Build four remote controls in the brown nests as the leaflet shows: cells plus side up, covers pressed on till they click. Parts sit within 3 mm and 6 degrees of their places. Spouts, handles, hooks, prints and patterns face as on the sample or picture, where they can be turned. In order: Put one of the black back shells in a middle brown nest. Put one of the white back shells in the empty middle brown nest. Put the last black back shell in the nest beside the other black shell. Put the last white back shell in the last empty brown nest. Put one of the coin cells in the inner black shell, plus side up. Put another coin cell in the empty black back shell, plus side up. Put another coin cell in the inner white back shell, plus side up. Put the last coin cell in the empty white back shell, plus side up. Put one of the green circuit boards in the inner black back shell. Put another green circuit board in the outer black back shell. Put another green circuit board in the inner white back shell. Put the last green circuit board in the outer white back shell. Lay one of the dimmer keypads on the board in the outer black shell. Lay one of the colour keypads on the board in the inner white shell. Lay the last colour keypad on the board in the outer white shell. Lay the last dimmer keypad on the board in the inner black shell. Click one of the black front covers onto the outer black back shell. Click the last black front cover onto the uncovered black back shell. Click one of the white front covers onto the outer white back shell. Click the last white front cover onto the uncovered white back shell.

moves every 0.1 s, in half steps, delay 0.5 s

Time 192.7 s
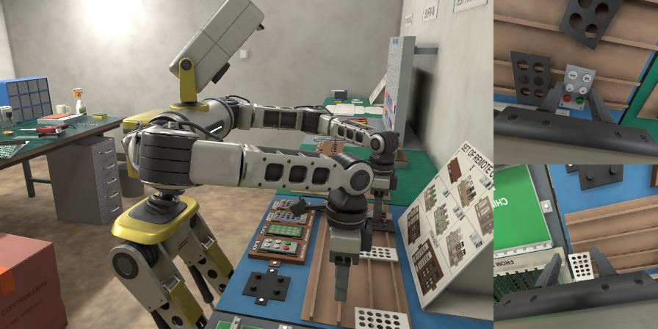C517 R541603398500600500521500598056e472536381 L592618507500600500531500595048e552559567

L419480470
L410484466500498500500
L408486465
L406492464500498500500e504492482
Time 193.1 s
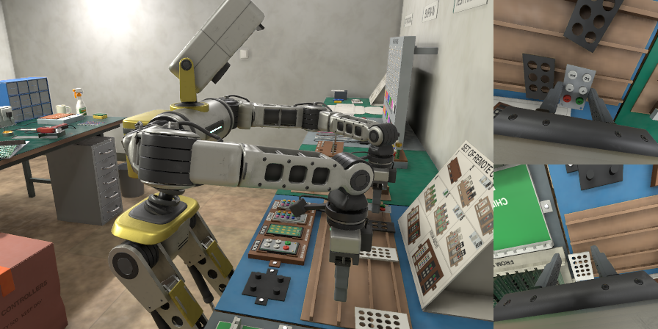C517 R541603398500600500521500598056e472536381 L589612506500600500530500595048e552557568

L405498463501496503500
L405504463
L403508462499498502500
L401514462
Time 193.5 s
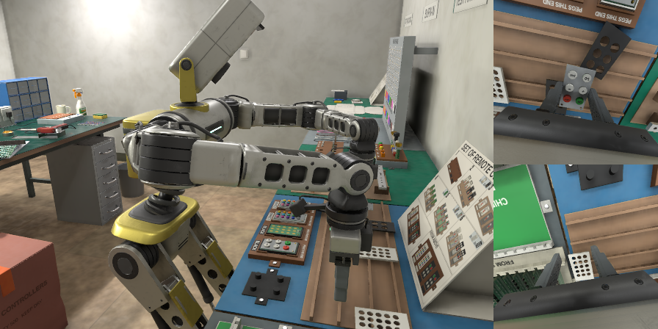C517 R541603398500600500521500598056e472536381 L573608500500600500529500596048e552556569

L401518462500498500500
L406522464
L416524468500498500500
L440524477499498502500
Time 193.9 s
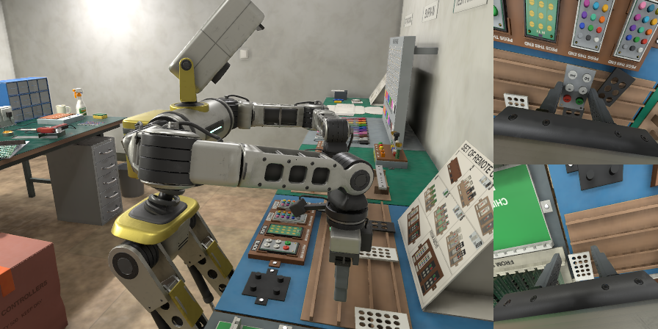C517 R541603398500600500521500598056e472536381 L553607492500600500527500596048e553556564

L463520485
L483514494
L495508498
hold
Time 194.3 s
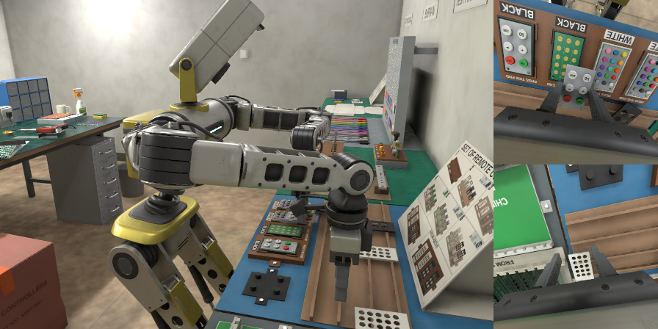C517 R541603398500600500521500598056e472536381 L532610484501600500526500597048e553559553

hold
hold
L502504501
L500508500
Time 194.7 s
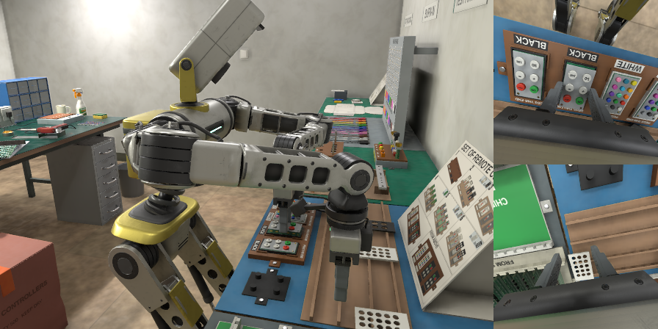C517 R541603398500600500521500598056e472536381 L523615481500600500525500597048e552563546

L500508500
L500504500500500500508
hold
hold
hold
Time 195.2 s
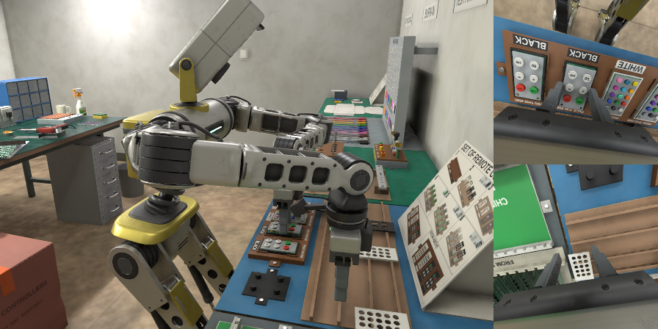C517 R541603398500600500521500598056e472536381 L523615481500600500525500597048e552563547

L500500500
L500494500
L500488500
L501484503
